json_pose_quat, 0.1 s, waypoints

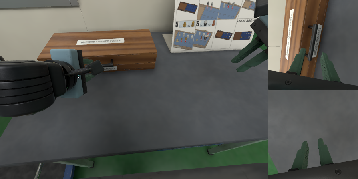R 461 -323 142, 18 8 -98, 98 -1 18, 22. L 514 120 101, 80 -16 -58, -58 4 -81, 35. Base. Head -4 53. Camera 231 -5 353, 60 -4 -80, -7 -100 0
{"right": {"position": [0.461, -0.323, 0.142], "rotation": [0.035, 0.703, 0.704, 0.094], "gripper": 0.022}, "left": {"position": [0.514, 0.120, 0.101], "rotation": [0.277, -0.590, 0.665, -0.366], "gripper": 0.035}, "base": [0.000, 0.000, 0.000], "head": [-0.069, 0.926]}

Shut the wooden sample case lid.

{"right": {"position": [0.461, -0.322, 0.143], "rotation": [0.041, 0.702, 0.704, 0.096]}, "left": {"position": [0.506, 0.125, 0.109], "rotation": [0.260, -0.592, 0.685, -0.338]}}
